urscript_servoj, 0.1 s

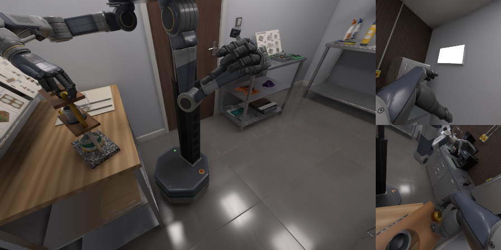R joints 11 87 -81 60 118 -85 -73, 484 41 1179, 0 1 -100, -52 85 1, 33, tips 15 22 124, 23 71 125, 6 70 125, -10 40 66, -22 39 59. L joints 89 11 20 113 101 -93 -11, 239 478 1281, 92 -28 -26, -38 -63 -67, 96, tips 15 12 123, 21 -106 124, 4 -106 125, -13 -107 122, -28 -104 102. Torso joints 746. Base. Camera 497 667 1385, -53 -58 -62, -71 70 -5
servoj([0.1885, 1.5221, -1.4054, 1.0421, 2.0668, -1.4857, -1.2675]) # right
rq_move(167) # right
set_thumb([0.015, 0.022, 0.124]) # right
set_index([0.023, 0.071, 0.125]) # right
set_middle([0.006, 0.070, 0.125]) # right
set_ring([-0.010, 0.040, 0.066]) # right
set_little([-0.022, 0.039, 0.059]) # right
servoj([1.5450, 0.1917, 0.3415, 1.9657, 1.7693, -1.6171, -0.1856]) # left
rq_move(0) # left
set_thumb([0.015, 0.012, 0.123]) # left
set_index([0.021, -0.106, 0.124]) # left
set_middle([0.004, -0.106, 0.125]) # left
set_ring([-0.013, -0.107, 0.122]) # left
set_little([-0.028, -0.104, 0.102]) # left
set_torso([0.746])
set_base([0.000, 0.000, 0.0000])

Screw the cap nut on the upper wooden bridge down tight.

servoj([0.0097, 1.5376, -1.3959, 0.7772, 2.0679, -1.7655, -1.6641]) # right
rq_move(169) # right
set_index([0.024, 0.071, 0.125]) # right
set_middle([0.006, 0.071, 0.125]) # right
set_ring([-0.010, 0.040, 0.067]) # right
set_little([-0.021, 0.039, 0.059]) # right
servoj([1.5445, 0.1889, 0.3416, 1.9629, 1.7698, -1.6182, -0.1910]) # left
set_torso([0.747])
set_base([0.000, 0.000, 0.0001])
